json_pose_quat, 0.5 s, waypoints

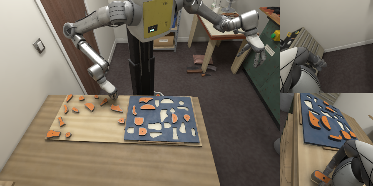R 195 -423 925, 0 0 -100, 94 34 0, 5, tips 16 35 133, 17 65 135, 7 47 75, -10 43 67. L 582 340 1162, 0 0 -100, -100 0 0, 104, tips 9 10 133, 25 -112 135, 6 -113 135, -11 -113 131. Base. Camera 892 -568 1737, -58 30 -75, 51 86 -6
{"right": {"position": [0.195, -0.423, 0.925], "rotation": [0.000, 0.575, 0.818, 0.001], "gripper": 0.005, "thumb": [0.016, 0.035, 0.133], "index": [0.017, 0.065, 0.135], "middle": [0.007, 0.047, 0.075], "ring": [-0.010, 0.043, 0.067]}, "left": {"position": [0.582, 0.340, 1.162], "rotation": [0.001, 0.707, -0.707, -0.001], "gripper": 0.104, "thumb": [0.009, 0.010, 0.133], "index": [0.025, -0.112, 0.135], "middle": [0.006, -0.113, 0.135], "ring": [-0.011, -0.113, 0.131]}, "base": [0.000, 0.000, 0.000]}

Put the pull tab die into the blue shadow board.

{"right": {"position": [0.237, -0.398, 0.954], "rotation": [0.000, 0.555, 0.832, 0.001], "gripper": 0.000, "thumb": [0.016, 0.041, 0.132], "index": [0.018, 0.059, 0.134], "middle": [0.007, 0.047, 0.070], "ring": [-0.010, 0.044, 0.062]}, "left": {"rotation": [0.001, 0.707, -0.707, 0.000]}}
